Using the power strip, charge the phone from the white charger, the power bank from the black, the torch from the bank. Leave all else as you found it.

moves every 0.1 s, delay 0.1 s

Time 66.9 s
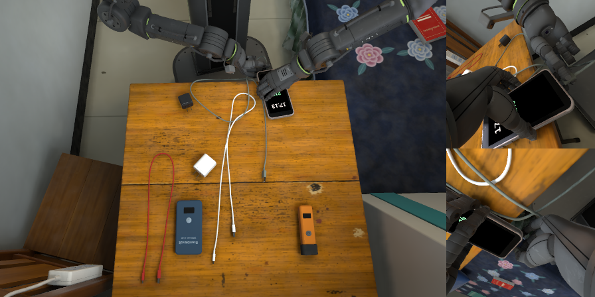C571 R534721388599514501486599506013t507536603i517574605m503550606r491536547l482535542e426690418 L538720371498600506596501527073t505505604i517420605m502418605r490417602l477426592e620637395

hold
R501500497
L498501505
R500500496
R500500495
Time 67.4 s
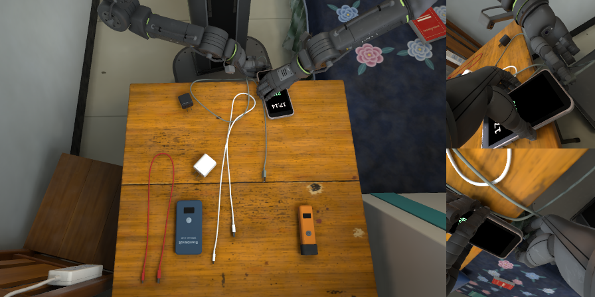C571 R534721388599514501486599506013t507536602i517574605m503550606r491536547l482535542e426690418 L538720371498600505596501527073t504505604i517420605m502418605r489417602l477426592e620637395

L498500506501500499500
hold
hold
hold
hold
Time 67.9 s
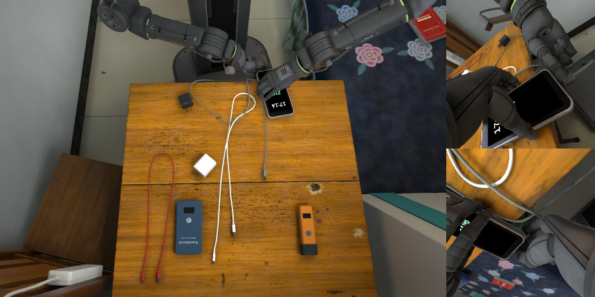C571 R533721387599514501486599506013t507537602i517574605m503550606r491536547l482535542e426690418 L538720371498600505596500527073t504504604i517419605m502418605r489417602l477426592e620638395

R500499497497501501500 Lt509457498i500524500m501513500r500507501
R500499497495501502500e506502508 Lt510447493i500530498m501516499r500508501l500501500
R501498498493500504500e509503514 L499501503t510445492i500531498m501517499
R501498499491500505500 Lr501509501
R500498500490500506500 Ll500498500
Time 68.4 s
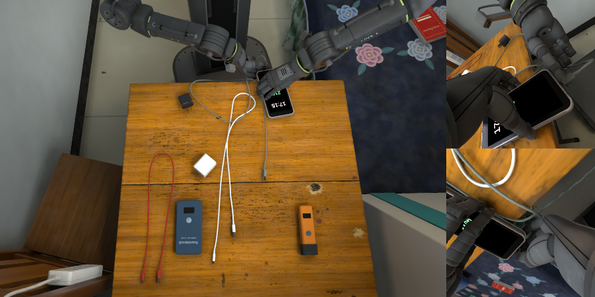C571 R534721387599517500483599502013t507537602i517574605m503550606r491536547l482535542e427691420 L538720371498600506596500527073t504504604i516420605m502418605r489417602l477427592e620638395

R500498499489501507500
R500498500489501507500
R500498500488501507500 L499501502
R500498500489500507500
R500498500490500507500
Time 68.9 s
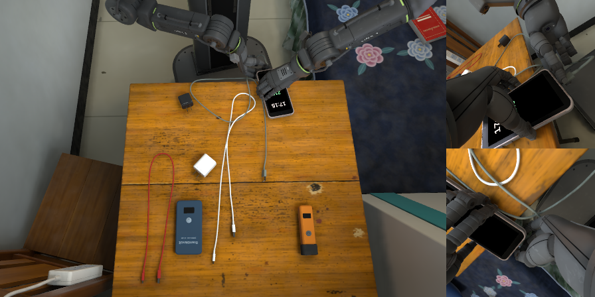C571 R534721388597526497474596488012t509537602i517574605m503549606r491536547l482535542e430691425 L538720371498600506596500527073t505504604i516419605m502418605r490417602l477425592e620637395

R500498500491500506500e509501512
R500498500493500504500
hold
hold
R500500499
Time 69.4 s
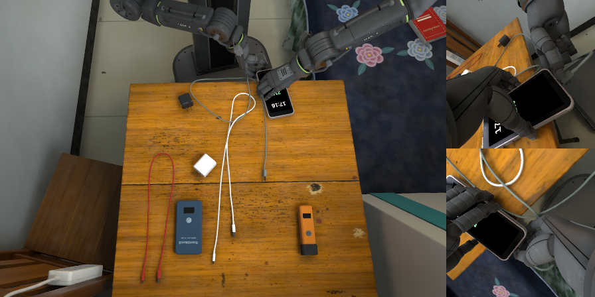C571 R533720388595531494468592479011t511537602i517574605m503549606r491536547l482535542e433692428 L538720371498600506596500527073t505504604i517419605m502418605r490417602l477425592e620637395

hold
hold
R500499501502501501500 L499501502t508453496i500527499m501515500r500507501l500501500
R499499504505501501500 L499501501t507461499i500523500m501512500r500506501
R498498507509501502500 Lt507467501i501520501m501511500l500499500
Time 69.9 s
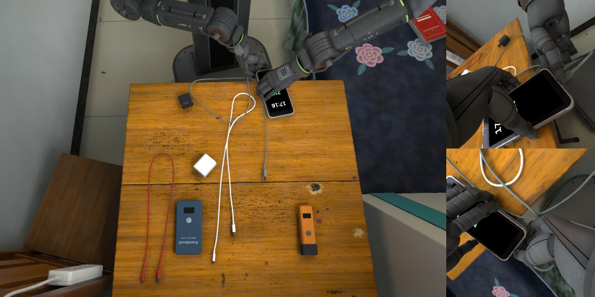C571 R533720388595532494468592479011t512538602i517574605m503549605r491536547l482535542e433692429 L538720371498600506596500527073t506504604i517419605m502418605r490417602l477426592e620637395

R498497510512500503500 Lt506470501i500518501m501510500r500505501
R498497512513500503500 L500500500t505473502i500517501m501509500
R498497513513500503500t499509496 Lt503474502i500515501m501508501
R498498511511500502500 Lt502476502r499503500l500501500
R498498508509500502500 Lt502477502i500514501m501507500
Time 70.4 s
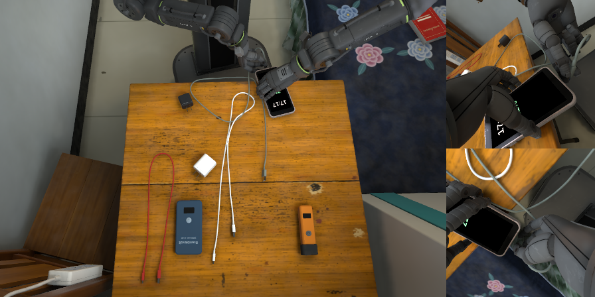C571 R533719392593536499464593494004t516543600i517574605m503547605r491536547l482535542e435692429 L538720371498600506596500527074t512505605i518419605m503418605r490418602l477425592e620637395

Lt501478502
R499499503 Lr500504501l500499500
Lt501479502
hold
Li500513501r500503500
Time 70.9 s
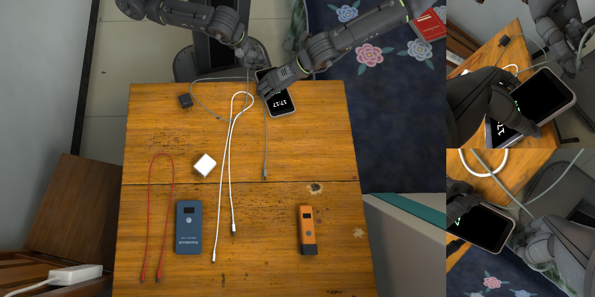C571 R532719394593537501463593500004t516544600i517574605m503547605r491536547l482535542e436692429 L538720371498600506596500527075t513505605i518419605m503418605r490418602l477425592e620637395

Lr500502500
R499498500500498499500
R497497500500495497500
R495494499500491494500
R494492499500487491500
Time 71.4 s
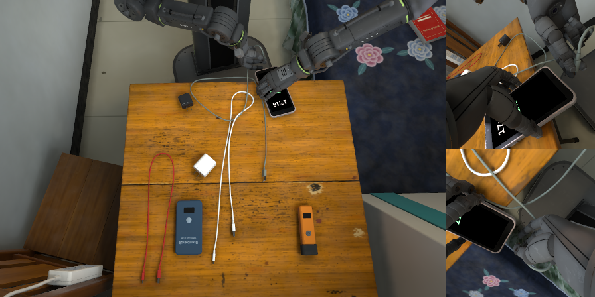C571 R532719394593536504464593499004t516544600i517574605m503547605r491536547l482535542e436692429 L538720371498600506596500527075t513505605i518419605m503418605r490418602l477425592e620637395

R493490498500483489500
R492488498499480487500
R491487498499479486500
R491487498499479486500
R491487497499479486500
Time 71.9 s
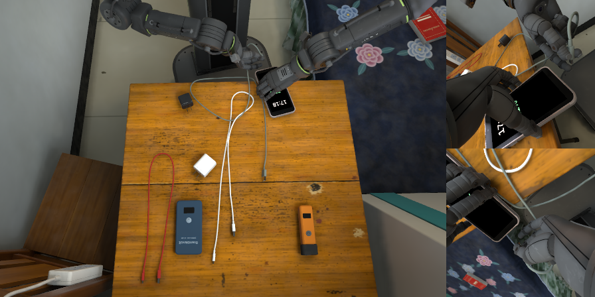C571 R529714394594521527481598492004t516544600i517574605m503547605r491536547l482535542e427691420 L538720371498600506596500527075t513505605i518419605m503418605r490418602l477425592e620637395

R492487497499479486500 L500500500
R491487495498479486500
R490487490495479486500
R487488483491481488500
R486488474486484490500
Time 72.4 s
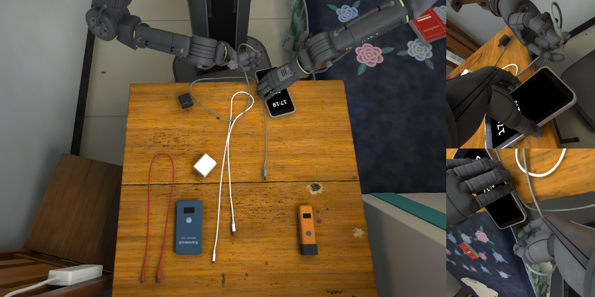C571 R525708392585505553503599485004t516544600i517574605m503547605r491536547l482535542e420688408 L538720371498600506596500527075t513505605i518419605m504418605r490418602l477425592e620637394

R485489468481488492500
R484491463478491493500
R483492461476493494500
R483493460476494495500
R484493459475495495500
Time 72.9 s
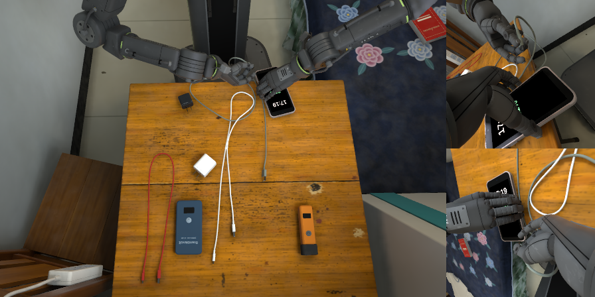C571 R519705379576513563517591461004t516544600i517574605m503547605r491536547l482535542e415683397 L538720371498600506596500527074t513505605i518419605m504418605r490418602l477425592e620637394

R484493460475495495500
R485493460475495495500
R486494461476495496500
R489495462476494497500
R494496463476493499500
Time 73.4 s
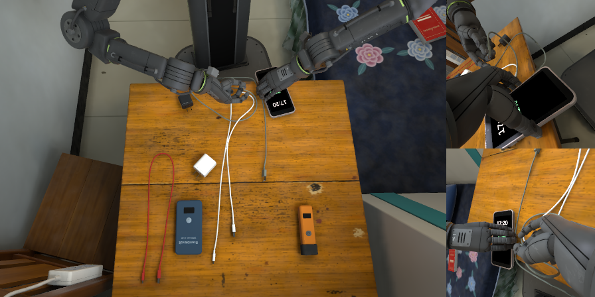C571 R513703362573530561526571435004t516544600i517574605m503547605r491536547l482535542e410678392 L538720371498600506596500527074t513505605i518419605m504418605r490418602l477425592e620637394

R499498465476492501500
R503500467476491502500
R506501469477491504500
R508501470477491505500
R509501471477491505500
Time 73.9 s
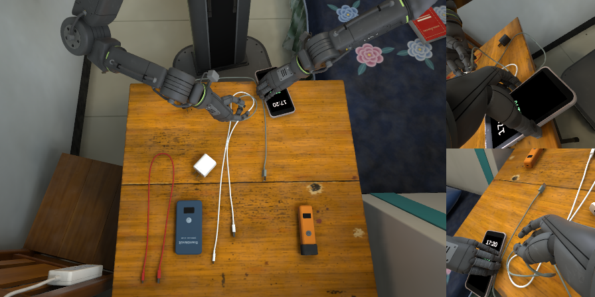C571 R512703348565551557534547419004t516544600i517574605m503547605r491536547l482535542e412677385 L538720371498600506596500527074t513505605i518419605m504418605r490418602l477425592e620637394

R510502471477490505500
R510502471477490505500
R510502472476490506500
R509502472476491506500
R509502472477491506500
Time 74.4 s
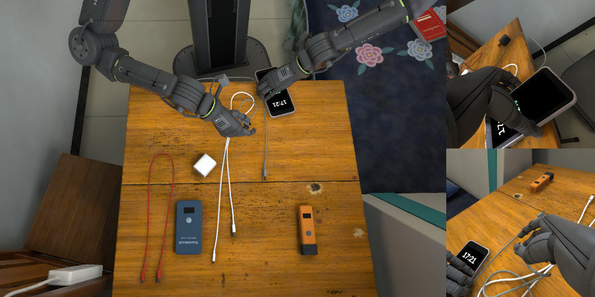C571 R516705336553572545543523413004t516544600i517574605m503547605r491536547l482535542e418677377 L538720371498600506596500527074t513505605i518419605m504418605r490418602l477425592e620637394

R509502472477491505500
R510503472477490505500
R510503472477490505500
R510503472477491505500
R509503472477491506500
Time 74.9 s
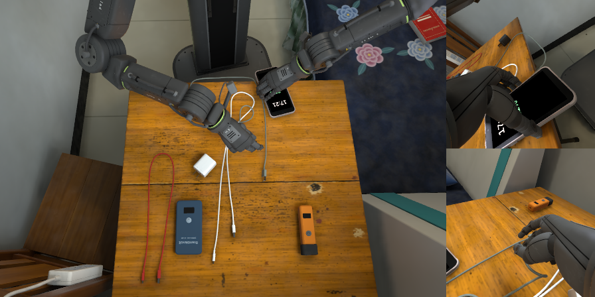C571 R519707324542587526554499416004t516544600i517574605m503547605r491536547l482535542e423676371 L538720371498600506596500527074t513505605i518419605m504418605r490418602l477425592e620637395

R509503472476491506500
R509503473476490506500
R509503473477490505500
R509503473477490505500
R509504473477490505500
